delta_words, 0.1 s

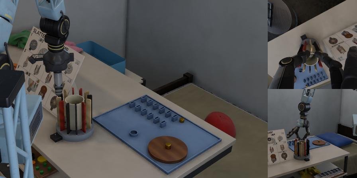R -259 835 1413, -2 100 8, -23 -9 97, 13, tips 0 -19 176, 30 120 161, 0 17 178, -30 124 157. Base. Camera 1053, 3 51 86, 100 -5 0

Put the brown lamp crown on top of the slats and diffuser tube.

R right 24 up 10 near 6 open 18t500489500i500503497m500510500r500500501 B500500500
